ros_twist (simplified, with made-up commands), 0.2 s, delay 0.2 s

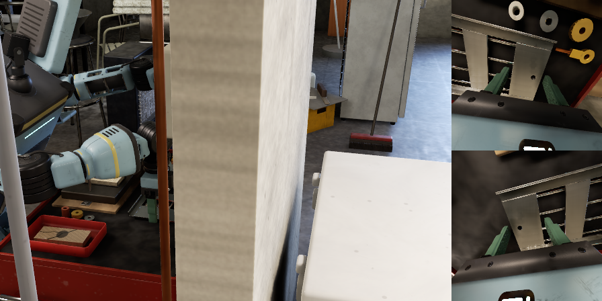R 585 -167 21, 0 1 -100, 0 100 1, 71. L 584 102 20, -1 -1 -100, 0 100 -1, 71. Base. Camera 1052 -1462 798, -20 89 -40, 98 22 1

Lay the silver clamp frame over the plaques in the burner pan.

right_twist: {linear: {x: 0.001, y: 0.000, z: -0.002}, angular: {x: 0.00, y: 0.00, z: 0.00}}
right_gripper: {position: 0.045}
left_twist: {linear: {x: 0.001, y: 0.002, z: -0.001}, angular: {x: 0.00, y: 0.00, z: 0.00}}
left_gripper: {position: 0.045}
cmd_vel: {linear: {x: 0.000, y: 0.000}, angular: {z: 0.00}}
